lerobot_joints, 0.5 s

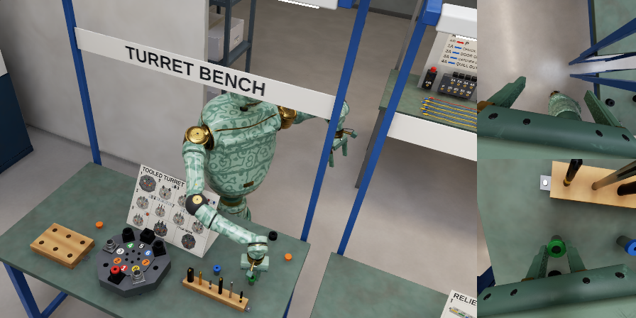R joints 74 29 -83 64 103 -95 99, 563 -226 63, 0 -1 -100, -56 -83 1, 32. L joints 73 86 -45 139 133 -125 111, 339 368 329, 31 11 -95, 30 -95 -1, 110. Torso joints 402. Base. Camera 1364 -877 1511, -65 43 -63, 50 86 7
{"right_j1.pos": 73.5, "right_j2.pos": 28.7, "right_j3.pos": -83.3, "right_j4.pos": 64.3, "right_j5.pos": 102.9, "right_j6.pos": -94.8, "right_j7.pos": 98.9, "right_grip.pos": 29, "left_j1.pos": 73.4, "left_j2.pos": 86.4, "left_j3.pos": -45.4, "left_j4.pos": 138.8, "left_j5.pos": 132.6, "left_j6.pos": -124.8, "left_j7.pos": 111.1, "left_grip.pos": 100, "t1.pos": 401.7, "forward.pos": 0.0, "left.pos": 0.0, "turn_left.pos": 0.0}

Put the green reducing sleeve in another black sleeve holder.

{"right_j1.pos": 76.1, "right_j2.pos": 51.6, "right_j3.pos": -83.6, "right_j4.pos": 93.5, "right_j5.pos": 108.7, "right_j6.pos": -100.2, "right_j7.pos": 111.5, "right_grip.pos": 0, "left_j1.pos": 73.4, "left_j2.pos": 86.5, "left_j3.pos": -45.4, "left_j4.pos": 138.9, "left_j5.pos": 132.6, "left_j6.pos": -124.7, "left_j7.pos": 111.0, "left_grip.pos": 100, "t1.pos": 401.8, "forward.pos": -0.1, "left.pos": 0.0, "turn_left.pos": 0.0}
